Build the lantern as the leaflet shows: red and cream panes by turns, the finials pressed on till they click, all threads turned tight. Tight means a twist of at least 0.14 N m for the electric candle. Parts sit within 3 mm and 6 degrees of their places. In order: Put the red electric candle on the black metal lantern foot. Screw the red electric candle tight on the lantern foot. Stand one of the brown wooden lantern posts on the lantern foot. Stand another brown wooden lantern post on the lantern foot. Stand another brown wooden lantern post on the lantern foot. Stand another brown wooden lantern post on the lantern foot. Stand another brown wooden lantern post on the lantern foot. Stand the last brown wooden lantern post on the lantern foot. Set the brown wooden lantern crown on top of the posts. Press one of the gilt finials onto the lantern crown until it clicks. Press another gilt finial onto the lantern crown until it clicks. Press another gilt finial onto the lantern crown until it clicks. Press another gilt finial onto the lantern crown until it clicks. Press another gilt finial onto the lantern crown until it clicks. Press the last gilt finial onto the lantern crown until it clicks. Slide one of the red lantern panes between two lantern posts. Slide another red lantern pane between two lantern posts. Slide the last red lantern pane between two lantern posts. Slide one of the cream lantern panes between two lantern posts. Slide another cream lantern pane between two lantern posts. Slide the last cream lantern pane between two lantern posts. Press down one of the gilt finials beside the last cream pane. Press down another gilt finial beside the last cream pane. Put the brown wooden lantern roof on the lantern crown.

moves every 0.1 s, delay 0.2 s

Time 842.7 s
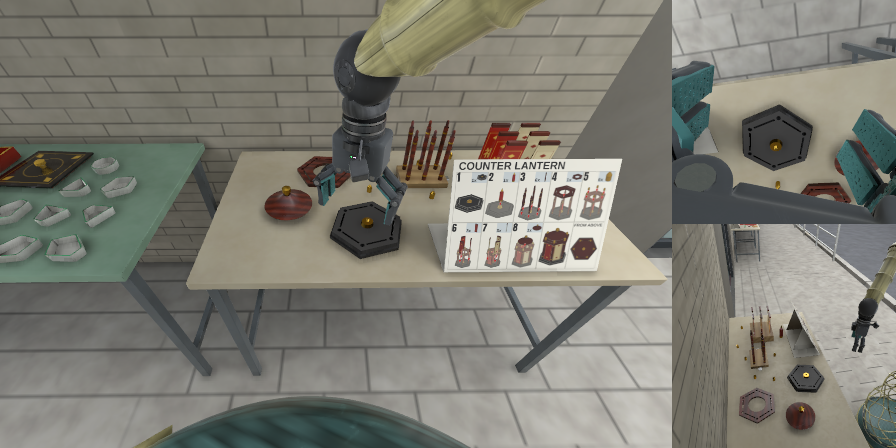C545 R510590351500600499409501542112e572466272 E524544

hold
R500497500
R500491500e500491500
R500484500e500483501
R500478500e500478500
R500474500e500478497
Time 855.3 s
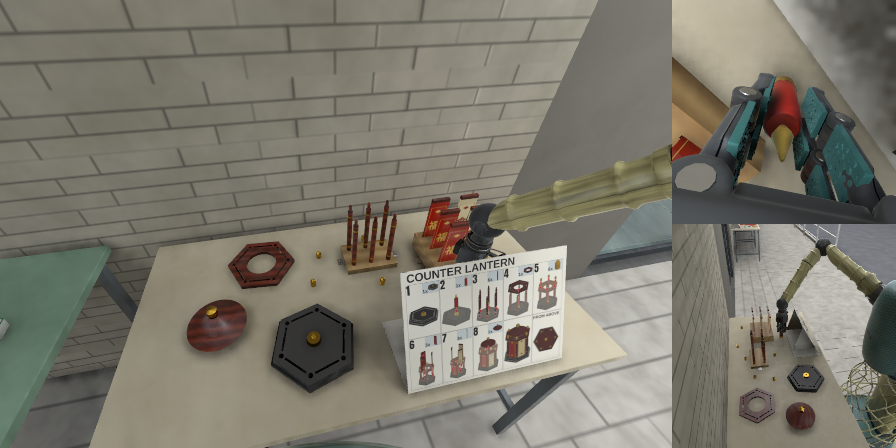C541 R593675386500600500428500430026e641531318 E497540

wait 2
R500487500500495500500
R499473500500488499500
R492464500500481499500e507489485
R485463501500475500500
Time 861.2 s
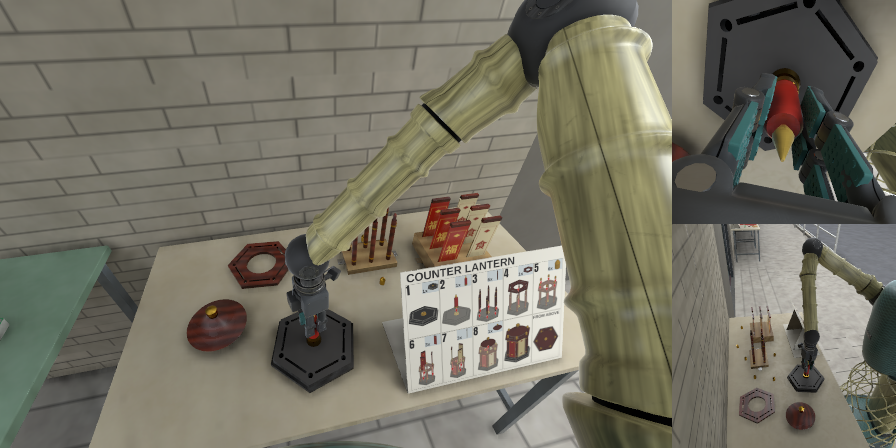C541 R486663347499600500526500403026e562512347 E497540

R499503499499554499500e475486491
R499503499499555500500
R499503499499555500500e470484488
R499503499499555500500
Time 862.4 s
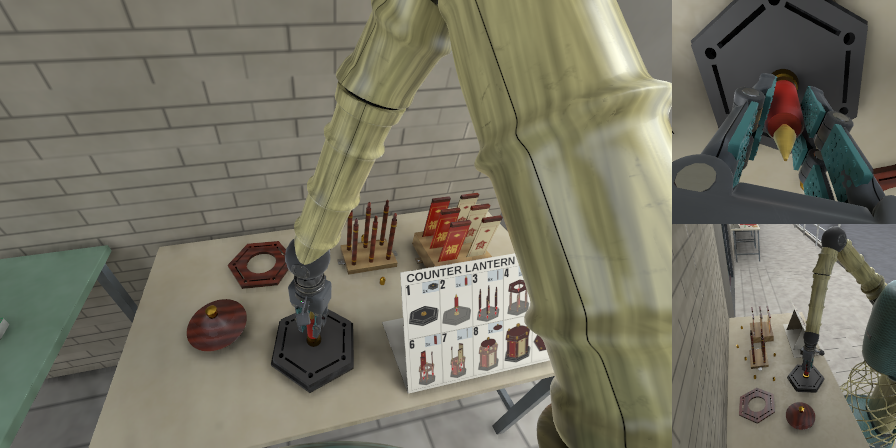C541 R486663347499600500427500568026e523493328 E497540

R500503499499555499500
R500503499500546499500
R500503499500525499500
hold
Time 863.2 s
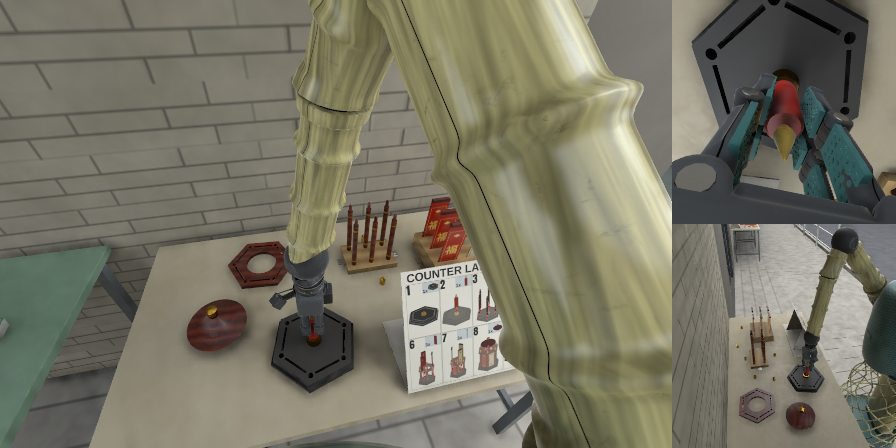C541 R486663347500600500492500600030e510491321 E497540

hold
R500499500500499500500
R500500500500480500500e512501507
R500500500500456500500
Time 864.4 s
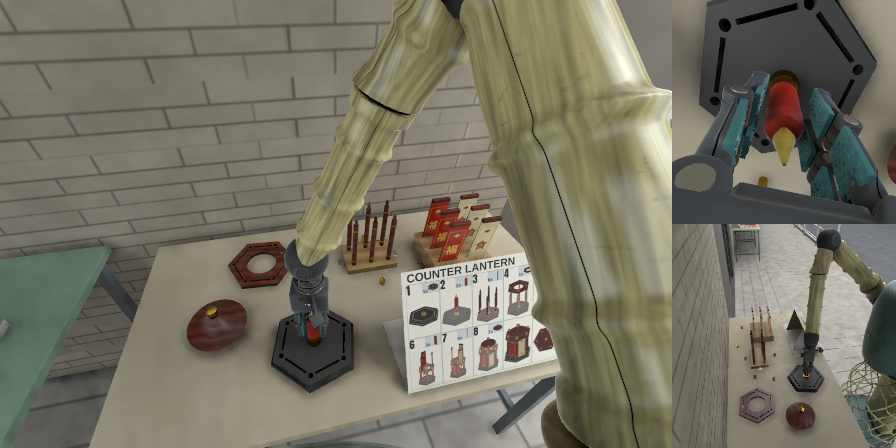C541 R486664347500600499404500471038e537498336 E497540

R499500500500444500500
R500500500500446500500e531519515
R500500499500448500500e529519513
R500500499501448500500
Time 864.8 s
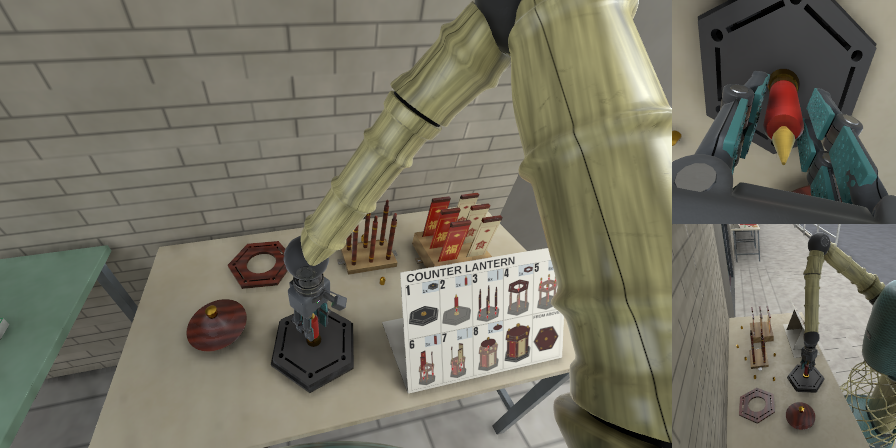C541 R486664347500600500450500413038e553506343 E497540

R500500500501448500500e521516510
R499499500500449500500
R499500500500450500500e518516508
R500500500501449500500
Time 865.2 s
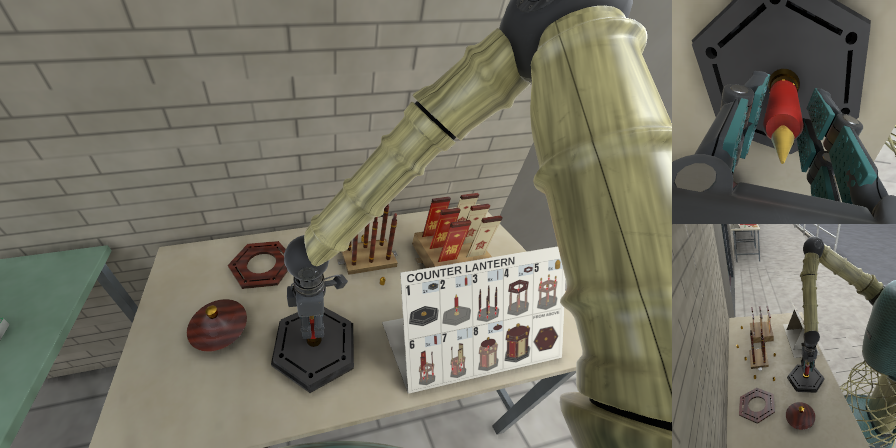C541 R486664347500600500527499404038e563514347 E497540

R500500499500450500500e514512505
R500500499500450500500
R499500500500449501500e513513505
R500500500501450500500
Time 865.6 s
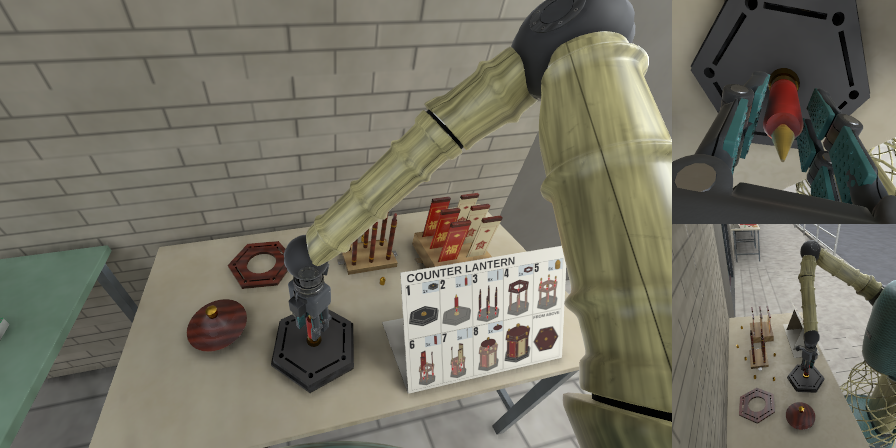C541 R486664347500600500587499451038e569519350 E497540

R500500500501450500500e510511504
R499500500500456500462
R500500500500476500500
R500500500500493500500
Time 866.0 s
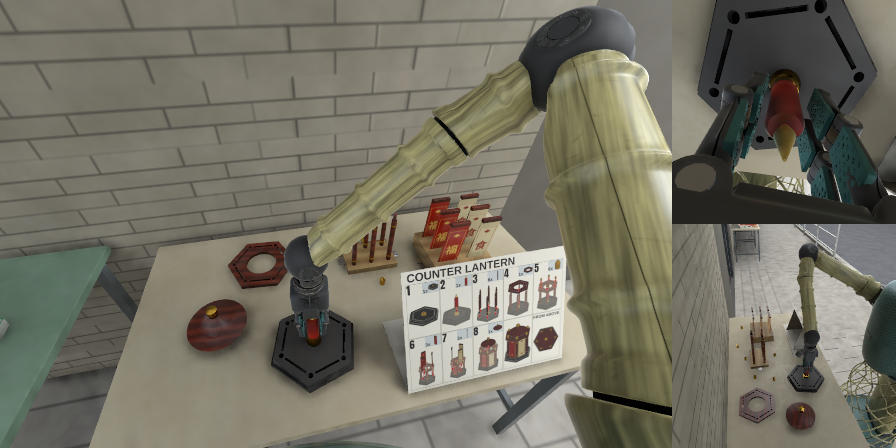C541 R486664347500600500597500523036e573524351 E497540

hold
R500500500500507500500
R500500500500526500500e497497499
R499500500500543500500
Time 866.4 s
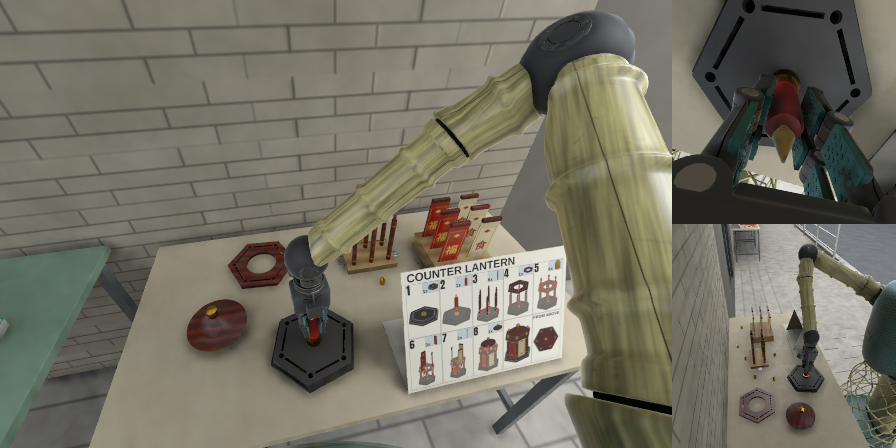C541 R486664347500600500598500519026e573524351 E497540

R499500500500550500500e491491497
R499500499499551500500
R500500500499550500500
R500500499499550500500e488488495
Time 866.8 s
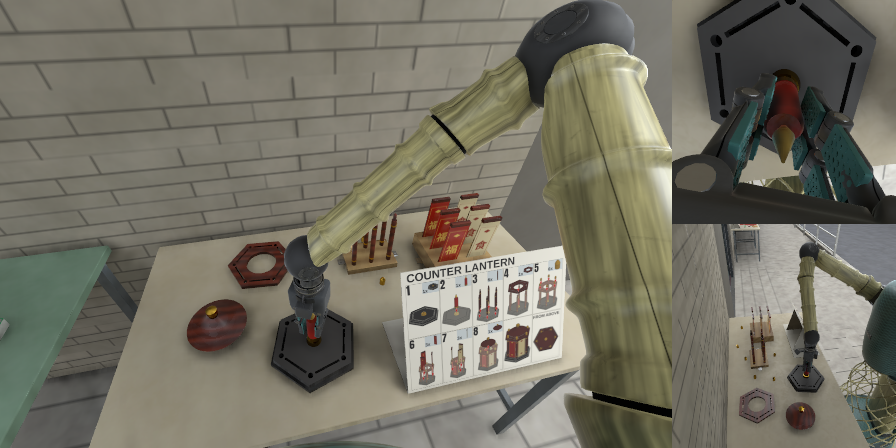C541 R486664347500600500585500447026e569520350 E497540

R499500499500550500500e489489495
R500500499500551500500
R500500499499551500500e484486494
R499500499499552499500e482487494
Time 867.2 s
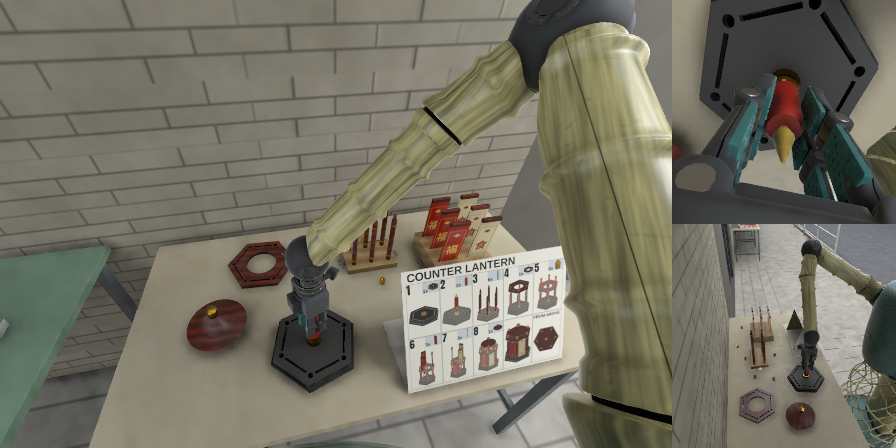C541 R486664347500600500533500405026e563514347 E497540

R499500499499552499500
R500500499499553500500e478484490
R500500499499553500500
R500500499499553499500e472483488
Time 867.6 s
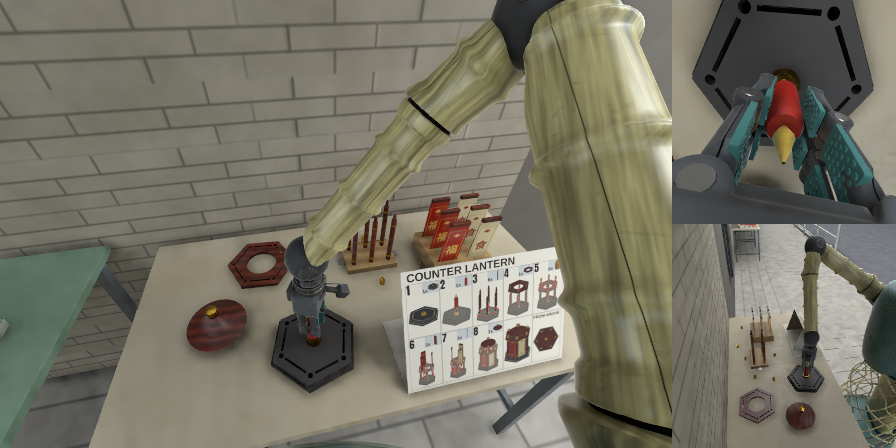C541 R486664347500600500454500411026e554507344 E497540

R499500499499554499500
R500500499499556500500e465483483
R500500499499557500500
R500500499499557499500e461485480
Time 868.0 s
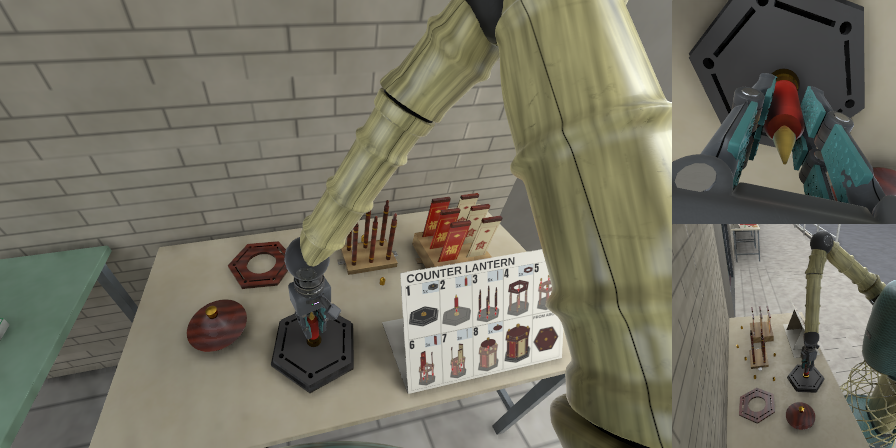C541 R486664347499600500401499486026e540499337 E497540

R500500499499558499500e461487480
R500500499500558499500e464490481
R500500499500558499500
R500500499499558499500
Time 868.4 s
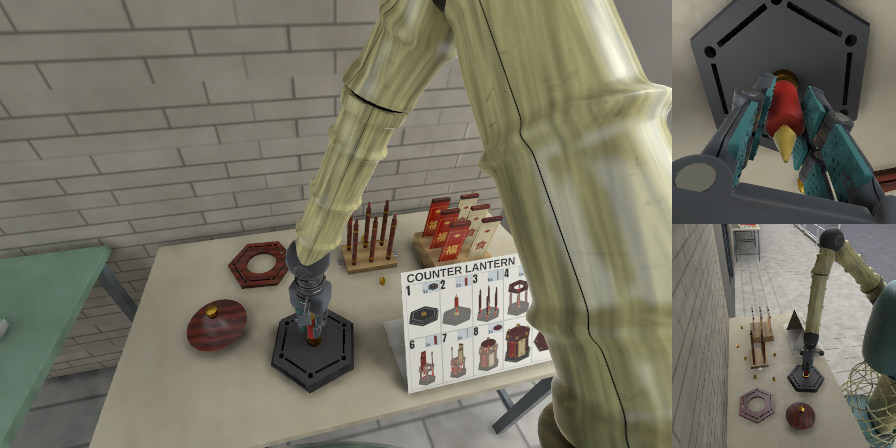C541 R486664347499600500420500559026e524494329 E497540

R500500499499558499500
R500500499500545499500
R500500499500521499500
hold
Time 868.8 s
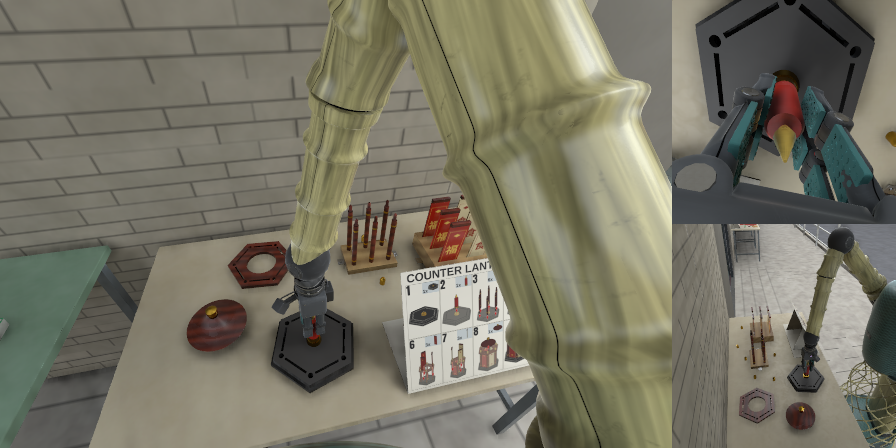C541 R486664347500600500492500600026e512491322 E497540

hold
R500500499500499500512
hold
R500500500
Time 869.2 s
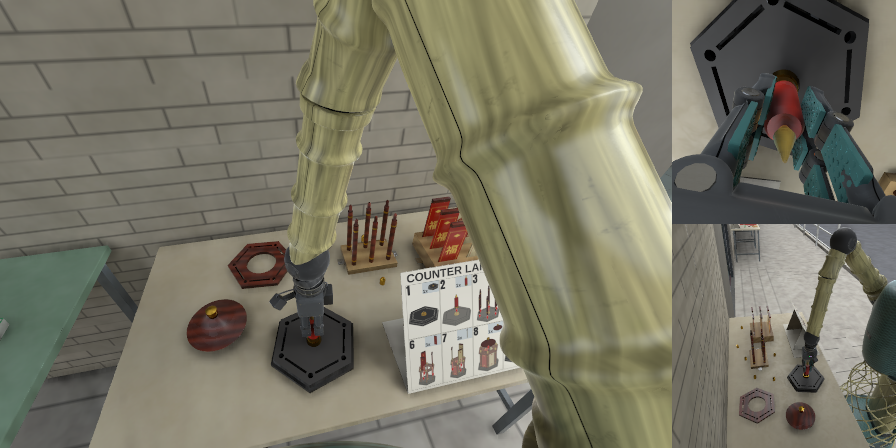C541 R486664347500600500493500600029e511491321 E497540

hold
R500500500500495499500
R500500500500475499500e513502508
R499500500500453500500
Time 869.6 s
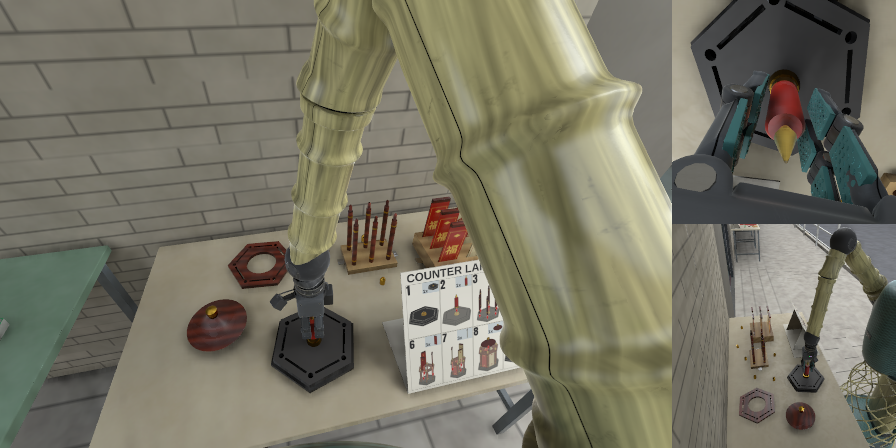C541 R486664347500600500490500599038e511491321 E497540

R500500500500444500500
R500499500500442500500
R499499499500442500500e536509520
R500500500500442500500
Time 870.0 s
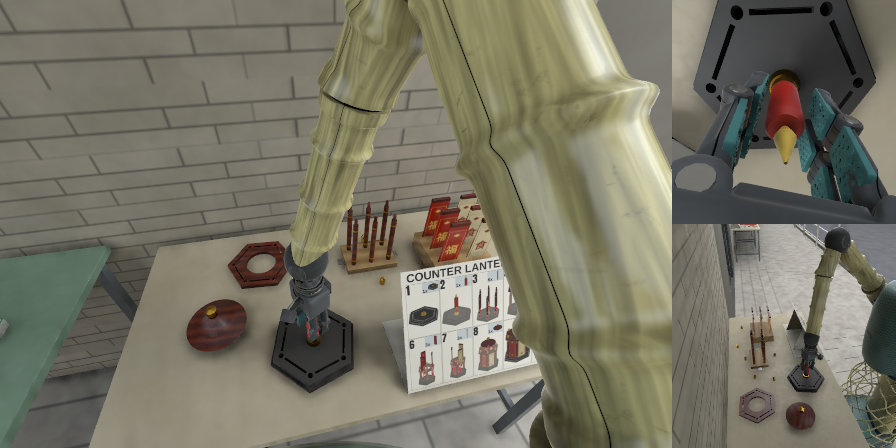C541 R486664347500600500415500553038e522493328 E497540

R501500500500442500500
R500500500500443501500e541517521
R499500500500444500500e542520521
R500500500501445500500
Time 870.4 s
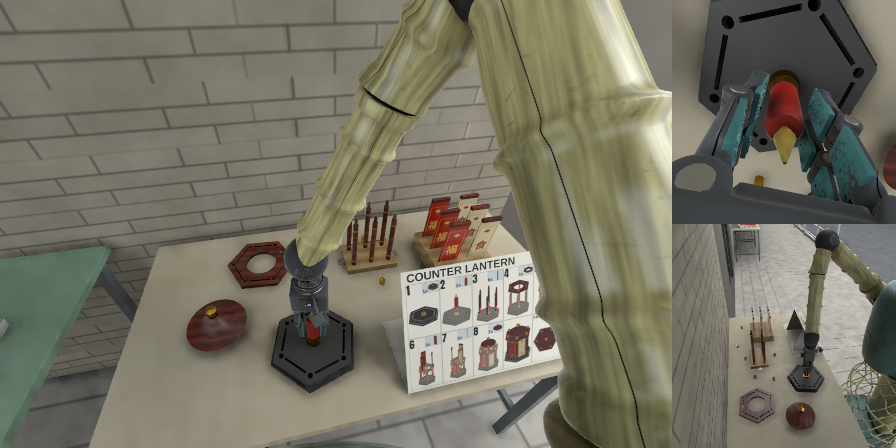C541 R486664347500600499406500467038e540499337 E497540

R500500500501446500500e534519516
R499499500500447500500
R500500500500448500500
R500500500500447500500e521516509
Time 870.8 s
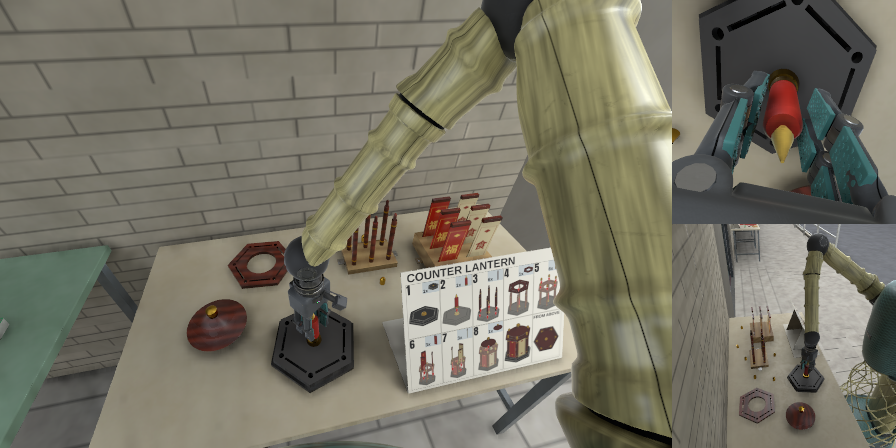C541 R486664347500600500461500408038e555508344 E497540

R499500499501448500500
R500500500501449500500e518515508
R500500500500449500500
R500500500500449500500e516514506
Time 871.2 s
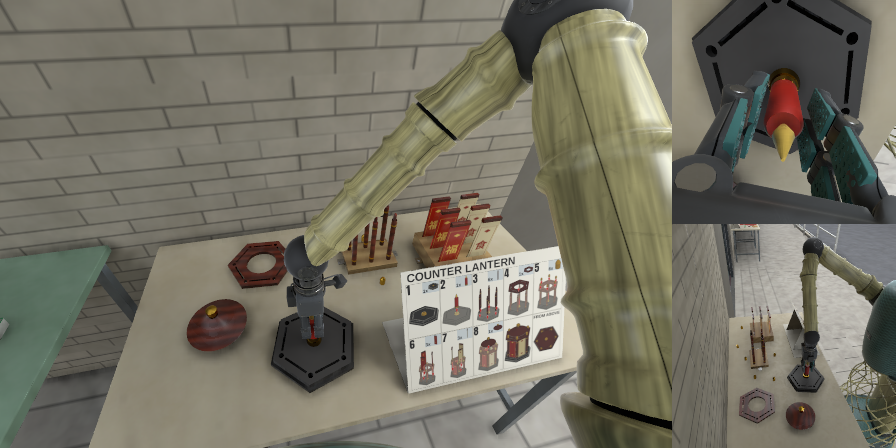C541 R486664347500600500529500404038e564515348 E497540

R500500500500450500500
R499500500500450500500e512512505
R499500500501450500500
R500500500501450501500e510510503
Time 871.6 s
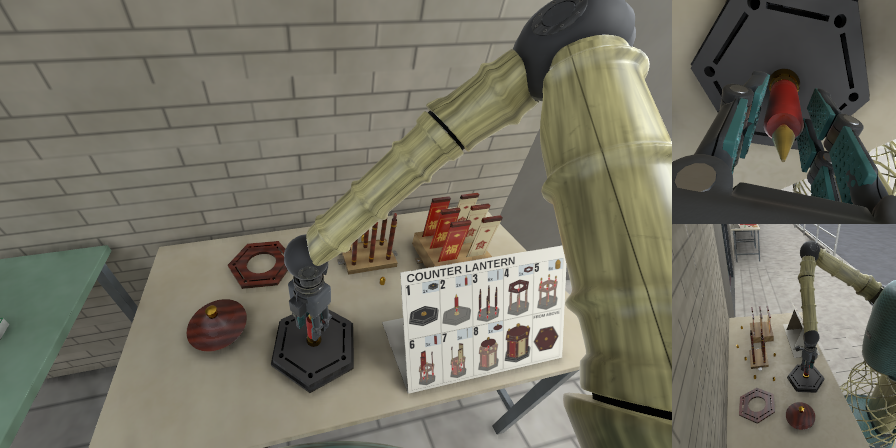C541 R486664347500600500592499462038e570521350 E497540

R500499499500450500500
R500500499500458500462e508509503
R500500500500477500500
hold
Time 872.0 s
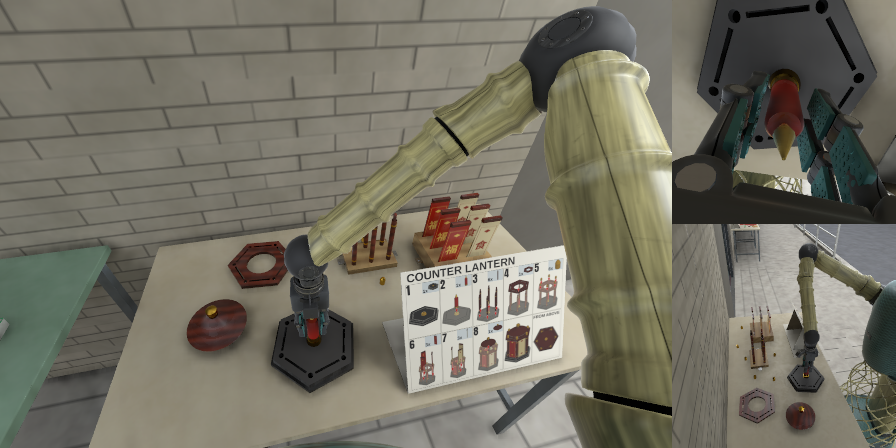C541 R486664347500600500597500523037e574524351 E497540

hold
R499500500500508500500
R499500500500528500500e496496499
R499500500500545500500
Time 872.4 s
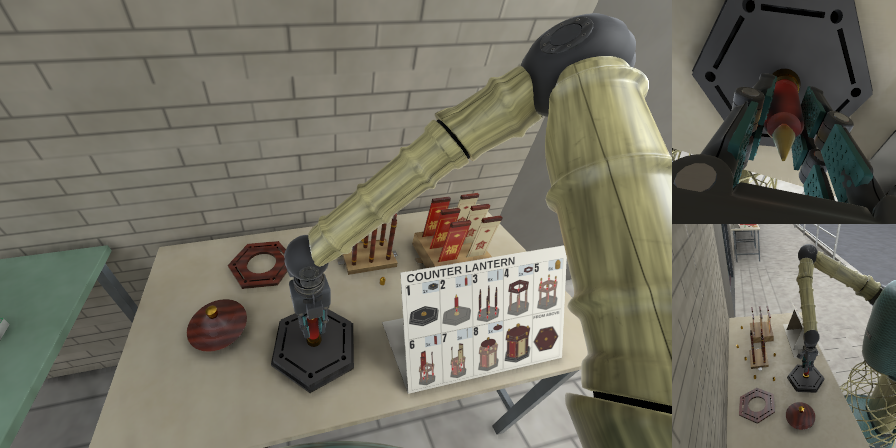C541 R486664347500600499597500525026e574525351 E497540

R500500500500550500500e491490496
R500500500500550500500
R500500500500550500500e490490496
R500500500499551500500
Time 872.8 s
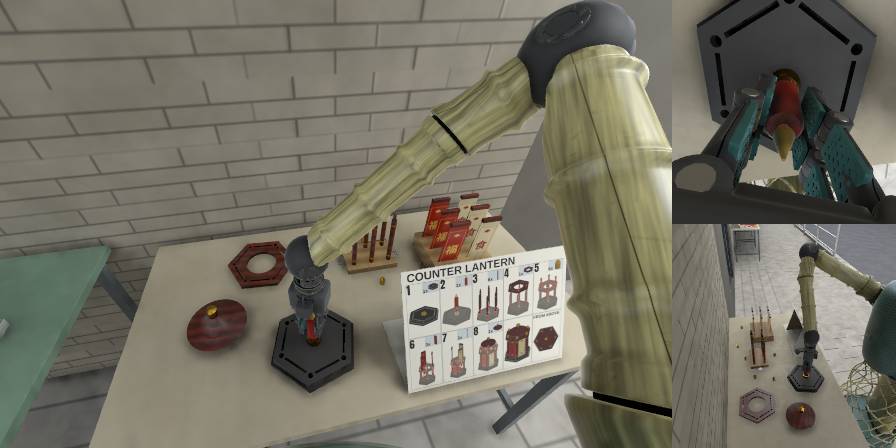C541 R486664347500600500584500446026e570520350 E497540

R500500500499551500500e488488495
R500500500500550499500e486487495
R500500500500550499500
R500500499499552500500e482485493
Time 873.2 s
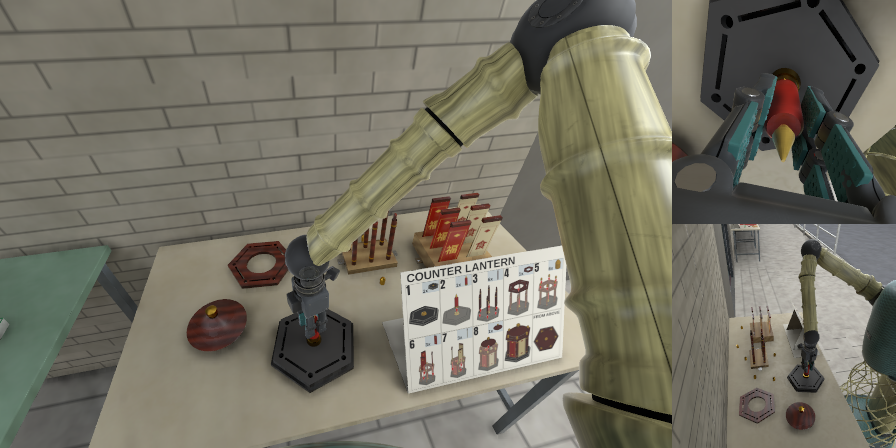C541 R486664347500600500531500405026e565515348 E497540

R500500499499552500500e482485492
R500500499499553499500e479485491
R500500499499553499500
R500500499499554500500e473482488
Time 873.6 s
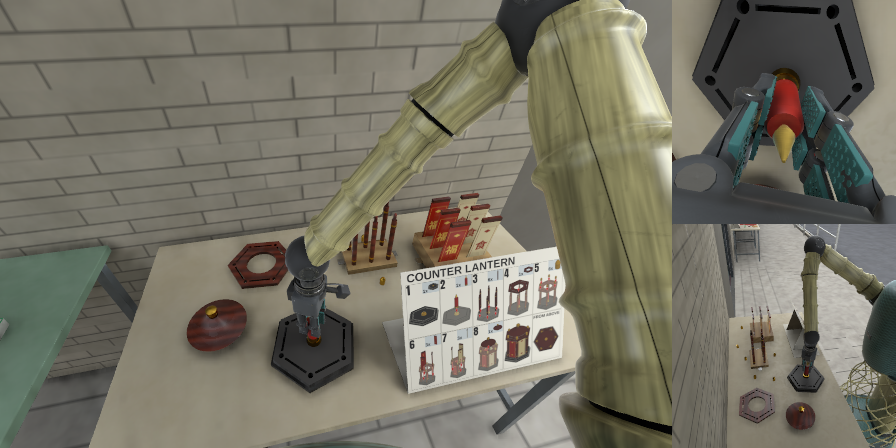C541 R486664347500600500444500417026e556508344 E497540

R500500499499554500500
R500500499499555499500e465482484
R499500499499557499500e463483482
R500500499499558499500
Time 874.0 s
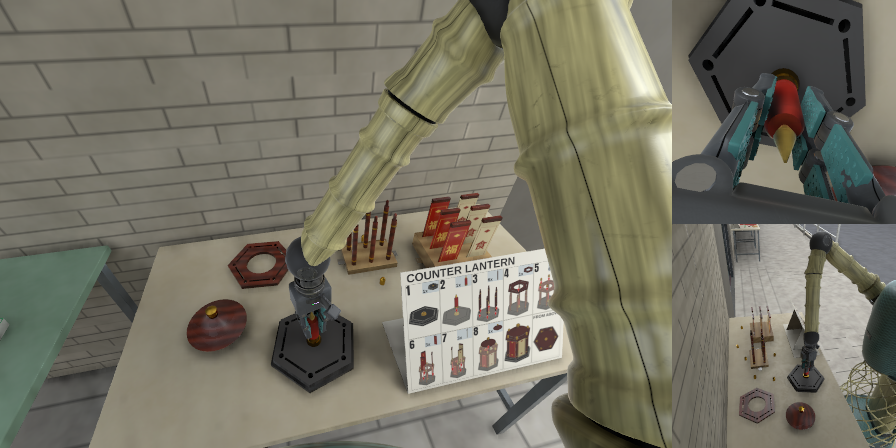C541 R486664347500600500401500487026e542500338 E497540

R500500499500558499500e460485480
R500500499500558499500
R500500499499558499500
R500500499499558499500
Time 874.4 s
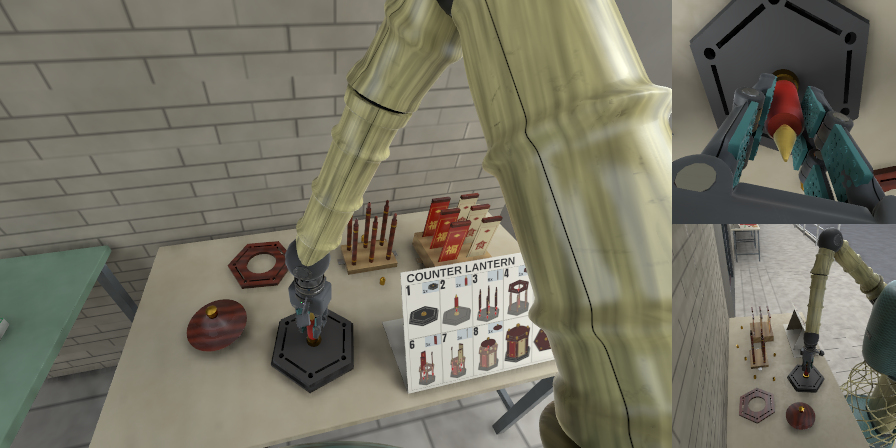C541 R486664347499600500421500561026e526494330 E497540

R500500499500557499500e471495483
R500500499500542499500
R500500499500518499500
hold
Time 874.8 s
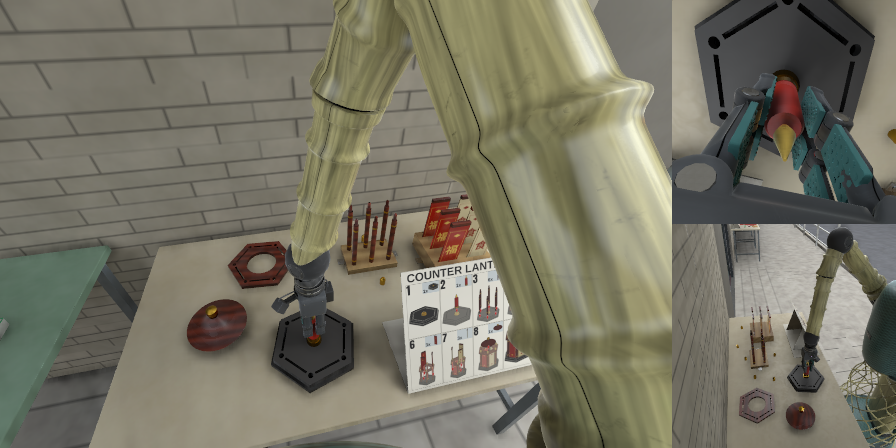C541 R486664347500600500489500599026e514492323 E497540

hold
R500500499500500500512
hold
hold
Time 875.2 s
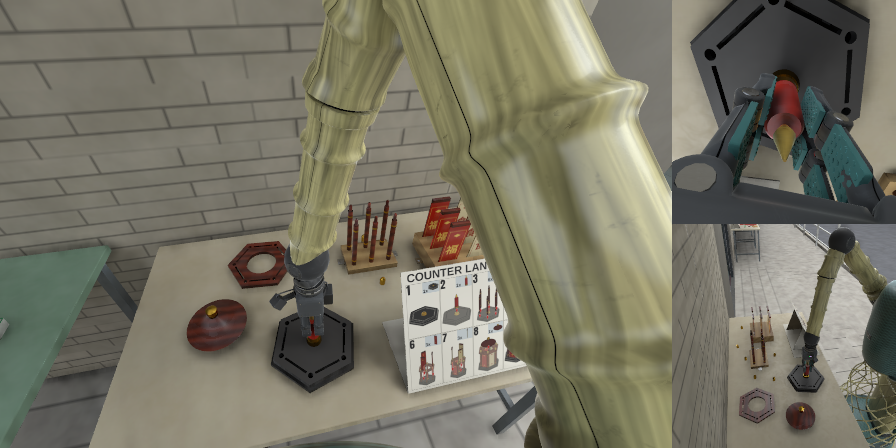C541 R486664347500600500493500600030e513492323 E497540

hold
R500500500500494500500
R500500500500472500500
R500499500500451500500
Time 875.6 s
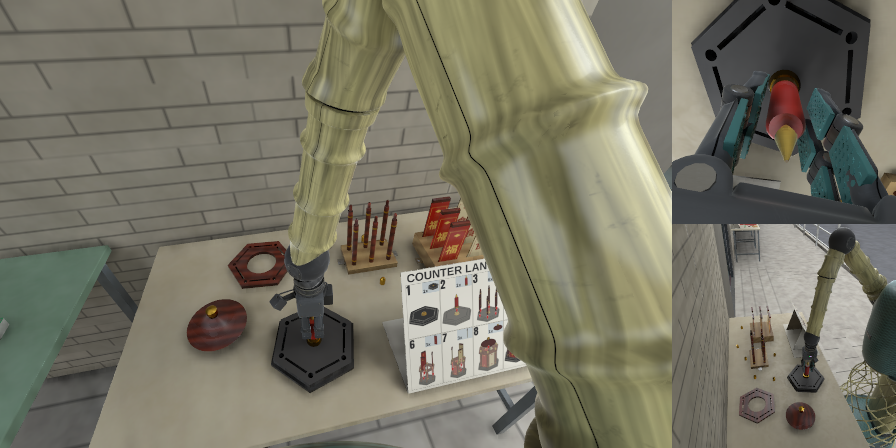C541 R486664347500600500490500599038e514492323 E497540

R500499500500444500500e529505517
R499500500500442500500
R500500500500442500500e536511520
R500500500500442500500e540514521
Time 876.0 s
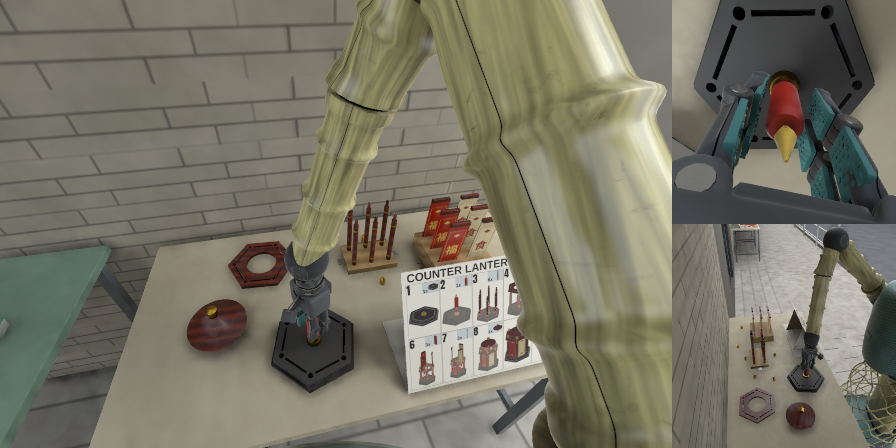C541 R486664347500600500421500561038e525494330 E497540

R500500500501442500500e541516521
R500500500501442500500
R500500500500444500500
R499499500500445500500e536520517
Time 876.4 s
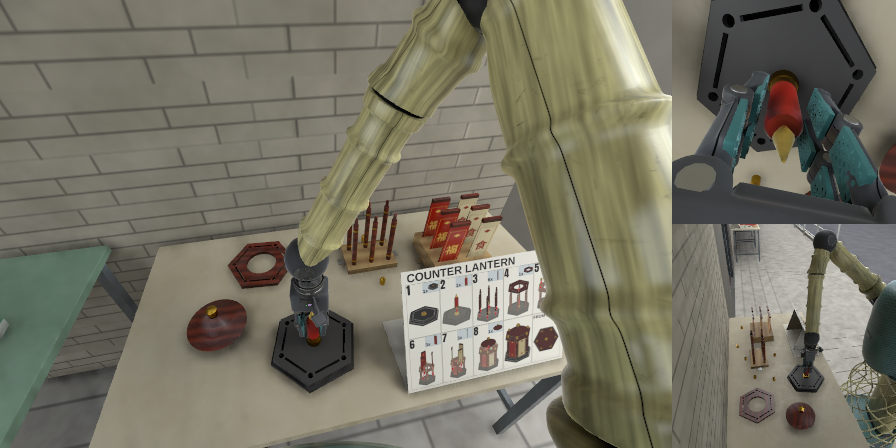C541 R486664347500600500403500475038e543501338 E497540

R499500500500446500500
R500500500500447500500e527518512
R500500500501448501500
R499500499501447501500e522516509
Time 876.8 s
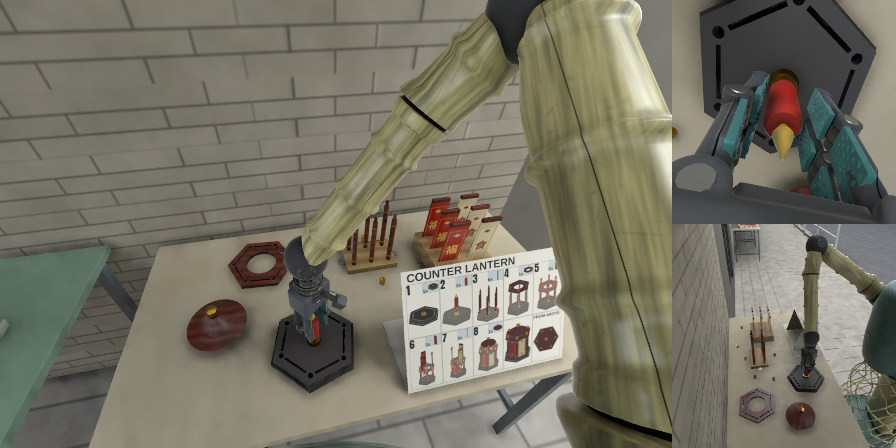C541 R486664347501600499453500412038e557509345 E497540

R500500500500448500500
R500500500500449500500e517515507
R500500500501450500500e515513506
R500500499501450500500
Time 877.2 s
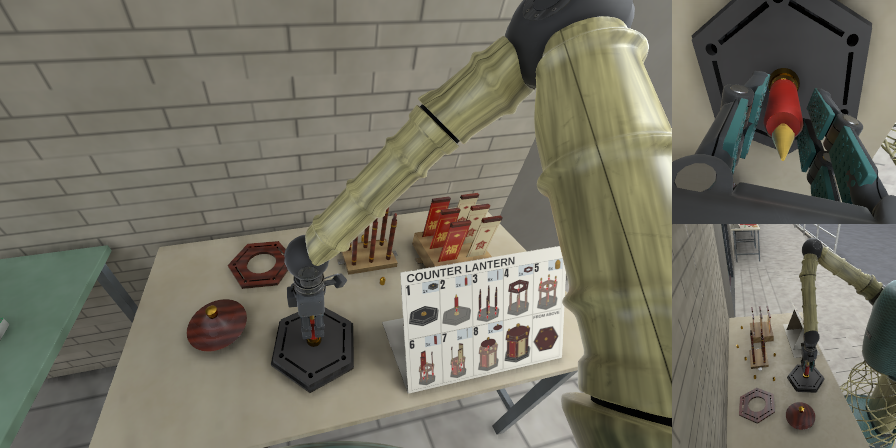C541 R486664347500600500540500408038e565516348 E497540

R500500500501449500500e512512505
R499500500500449500500
R500500500500450500500e510511504
R500499500501450500500
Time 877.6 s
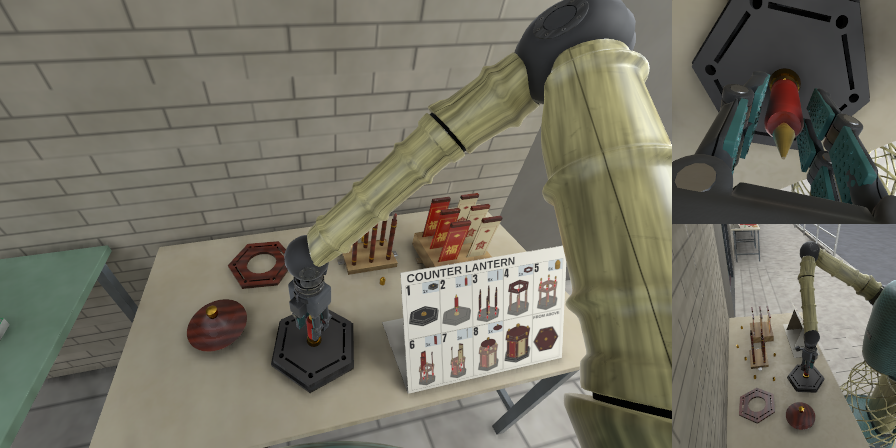C541 R486664347500600499593500463038e571521350 E497540

R500500500501449500500e509510503
R499500499500459500462
R500500500500480500500
R500500500500495500500
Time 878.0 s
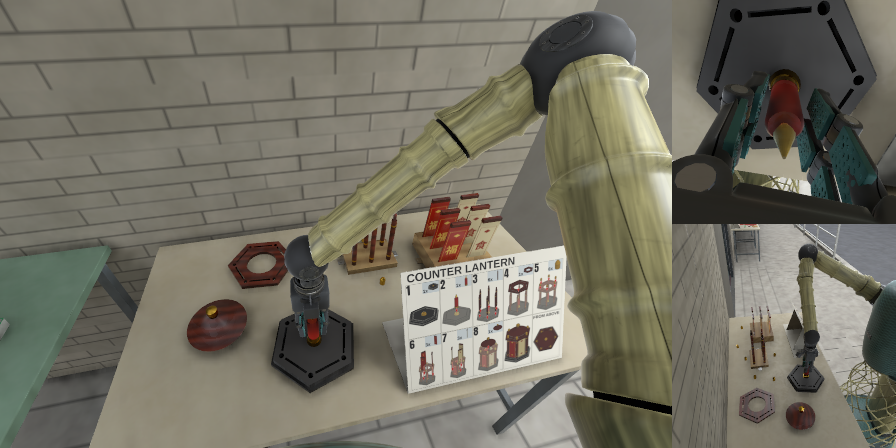C541 R486664347500600500596500528034e574525351 E497540

hold
hold
hold
R500500499500510500500
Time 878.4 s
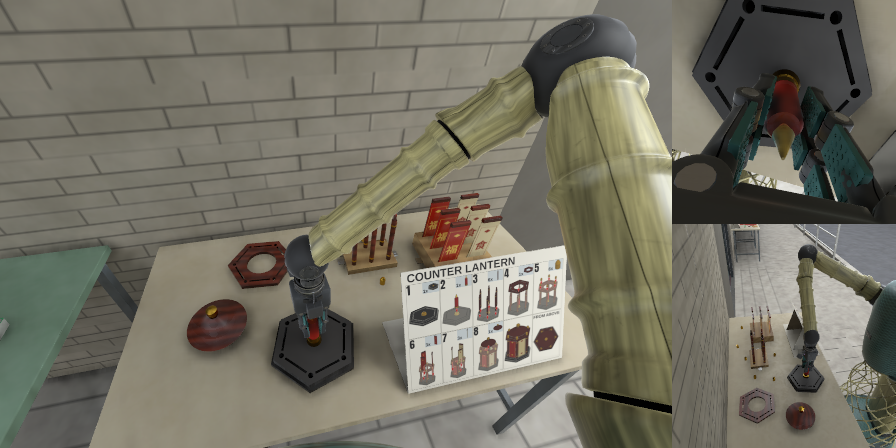C541 R486664347500600500596500529026e574525351 E497540

R500500499500530500500e497496499
R499500499499545500500
R500500499499551500500e492492497
R499500499499551500500
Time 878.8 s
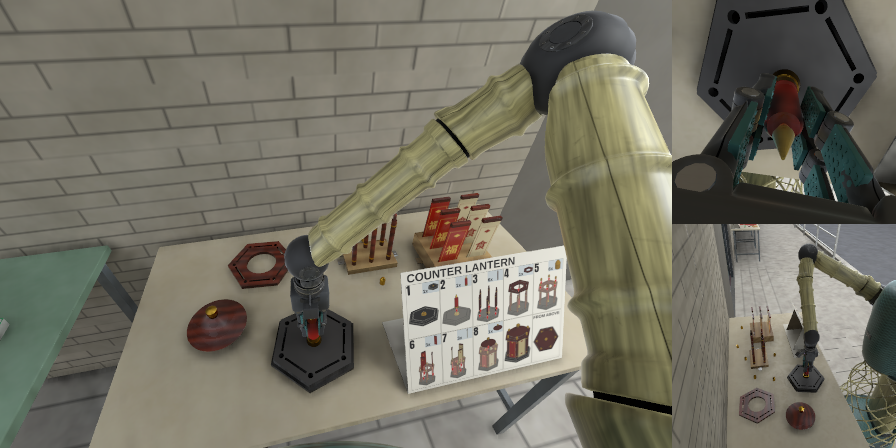C541 R486664347500600500599500490026e572523351 E497540

R499500499499551500500e491491497
R500500499499550500500
R500500499499550500500e489489496
R499500499499551500500e488490495
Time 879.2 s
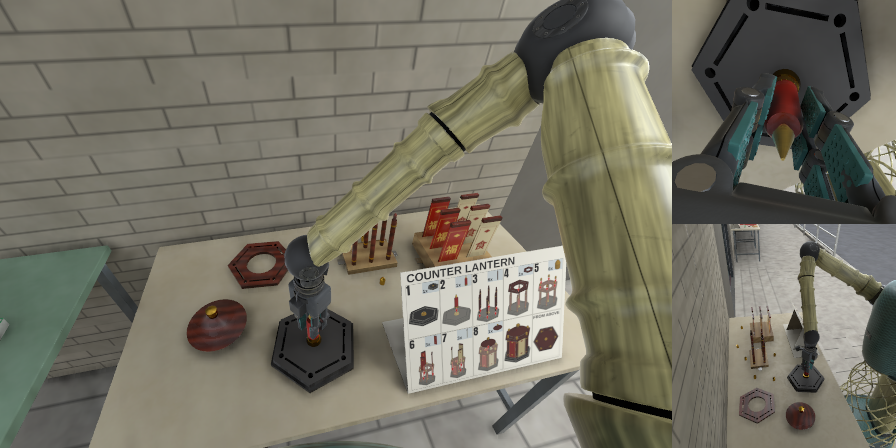C541 R486664347500600500555500417026e568519349 E497540

R499500499499551500500e486489495
R499500499499550500500
R499500499499551499500e482487493
R499500499499552499500
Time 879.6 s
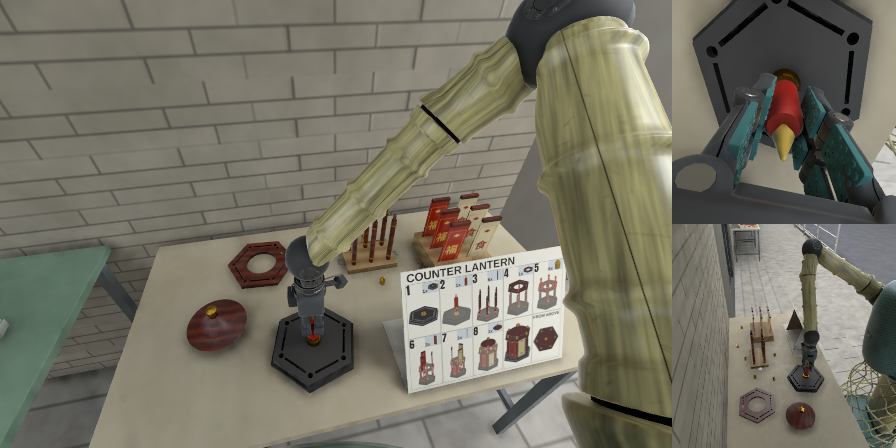C541 R486664347499600500490500400026e561513347 E497540

R499500499499553500500e479485491
R499500499499553500500
R499500499499554500500e472482487
R499500499499556500500
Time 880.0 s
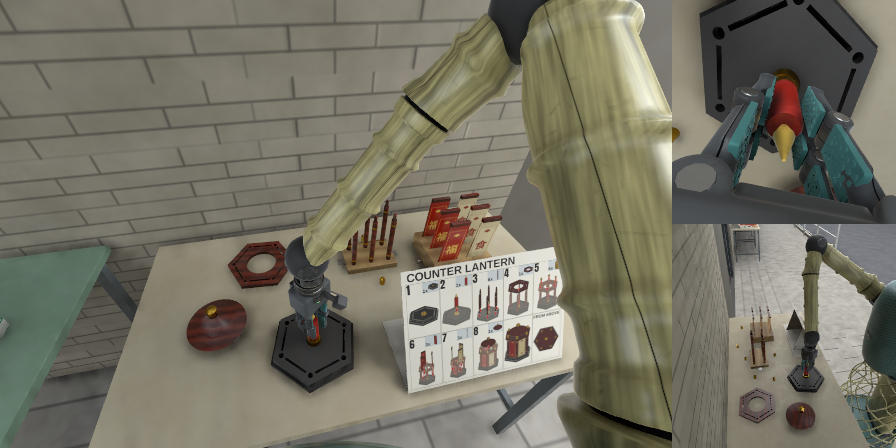C541 R486664347500600500415500447026e551505342 E497540

R499500499499557500500e465482483
R499500499499558499500
R500500499499558499500e461485481
R500500499500559500500
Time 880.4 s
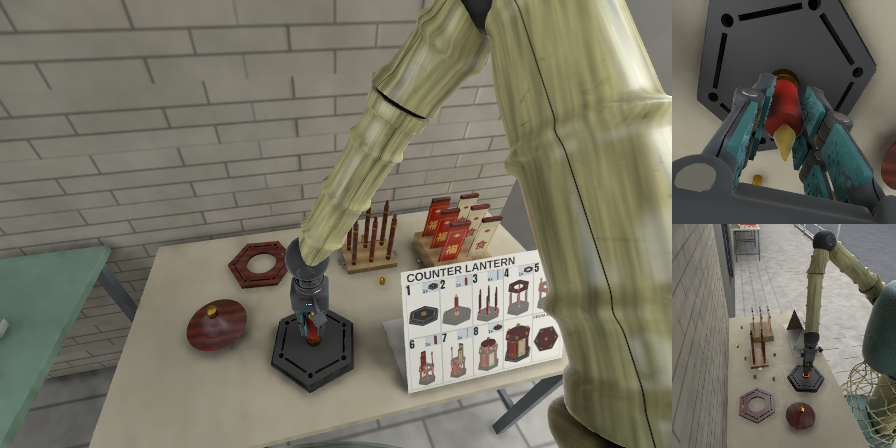C541 R486664347500600500402500521026e536497335 E497540

R500500499500559500500e463489480
R500500499499559499500
R500500499499559500500
R500500499499544500500
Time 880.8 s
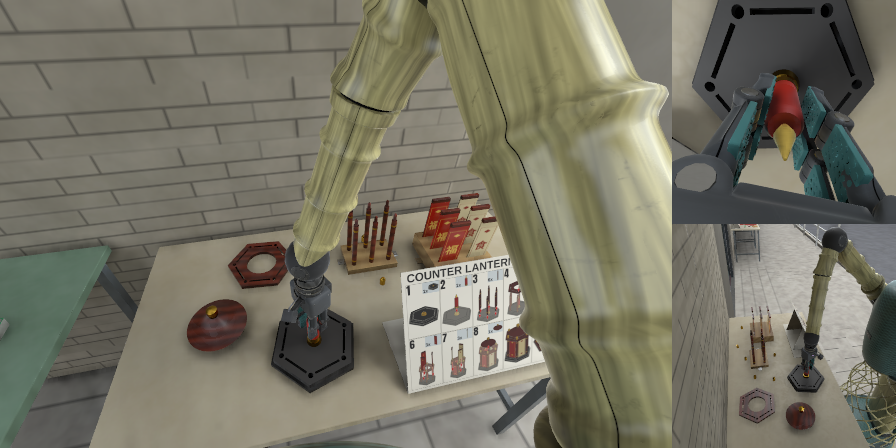C541 R486664347500600500465500594026e520493327 E497540

R500500499500520500500
hold
hold
R500500499500500500524
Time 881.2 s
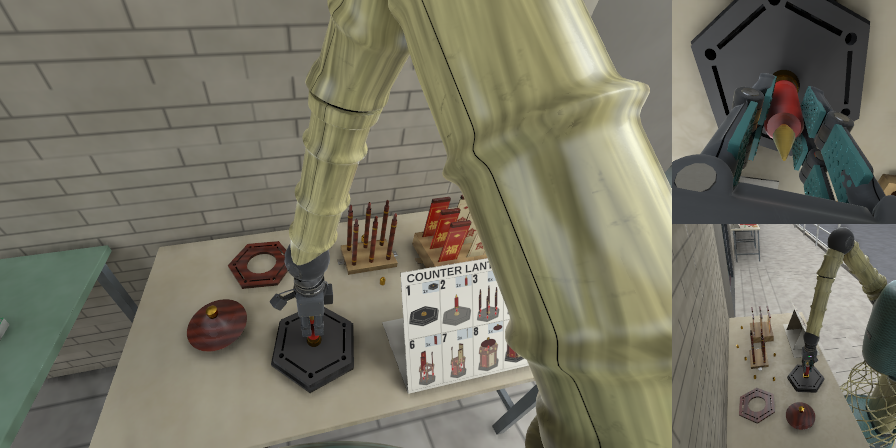C541 R486664347500600500493500600026e514492323 E497540

hold
hold
hold
hold
hold
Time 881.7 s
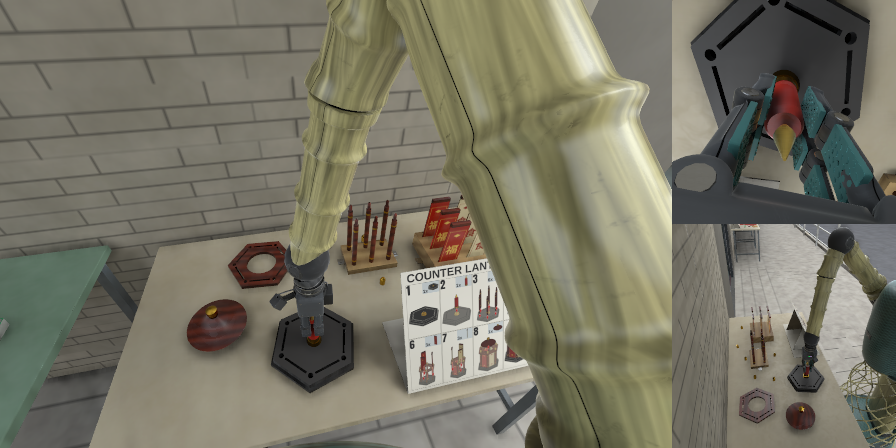C541 R486664347500600500493500600049e514492323 E497540

hold
hold
R500482500e514488494
R500464500500499500500e527476486
R501452500500496500500e536470480
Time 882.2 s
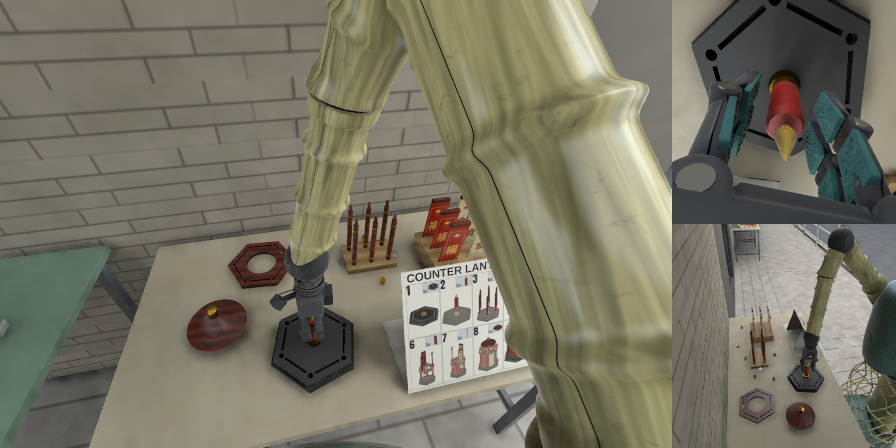C541 R486661347500600500493500600050e517490322 E497540

R501449501500491500486e542471480
R503453509500486500500e548478487
R507459519500482500500e552488497
R513468531500479500500e555499507
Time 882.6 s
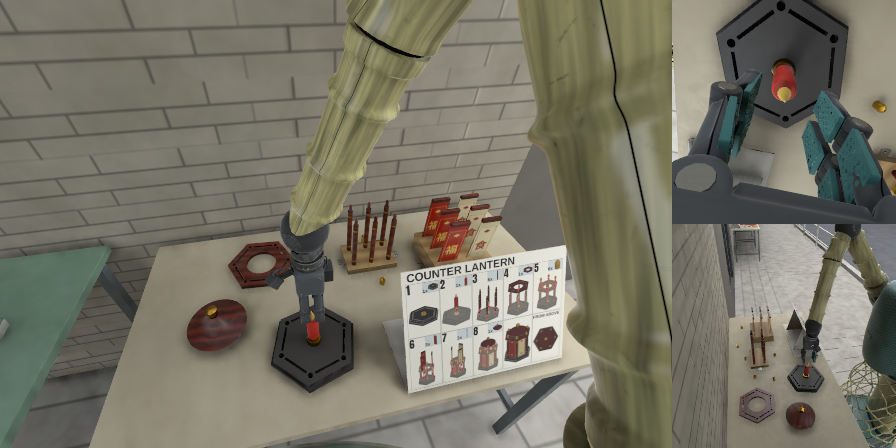C541 R487638350500600500476500597036e534477314 E497540

R518474540499478499500e555508515
R519477545499477499500e554514517
R520478547500477500500e551516516
R521478547501477500500e547518515
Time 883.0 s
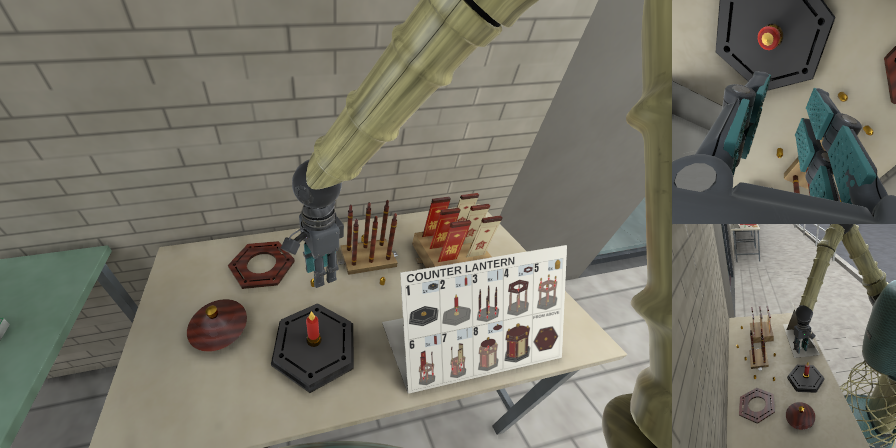C541 R494627364500600499449501586036e558479318 E497540

R520477547501476500500e542519514
R520478547500476500500e537521513
R520479547500477499500e532521513
R518481544501478499500e526521512
